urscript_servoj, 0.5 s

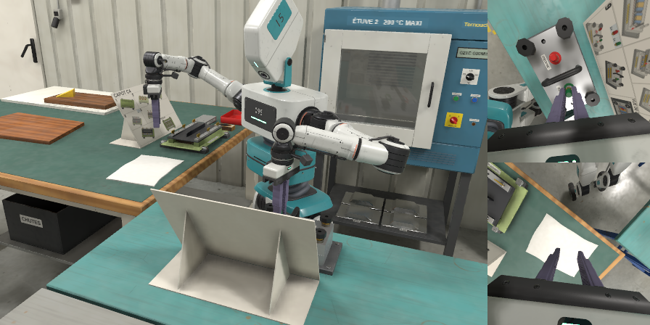R joints 142 67 -123 103 -68 102 58, 399 -380 1123, 0 0 -100, 44 90 0, 45. L joints 94 87 -80 129 -80 101 -26, 313 362 1019, 0 0 -100, 94 35 0, 16. Torso joints 387. Base. Camera 1010 1246 1622, -50 -78 -37, -84 54 1
servoj([2.4865, 1.1710, -2.1487, 1.7925, -1.1919, 1.7743, 1.0108]) # right
rq_move(166) # right
servoj([1.6481, 1.5186, -1.3985, 2.2567, -1.4030, 1.7584, -0.4536]) # left
rq_move(224) # left
set_torso([0.387])
set_base([0.000, 0.000, 0.0000])

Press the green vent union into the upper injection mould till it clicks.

servoj([1.6249, 1.5208, -1.4121, 2.2682, -1.4342, 1.7315, -0.4492]) # left
rq_move(255) # left
set_base([0.000, 0.000, 0.0001])
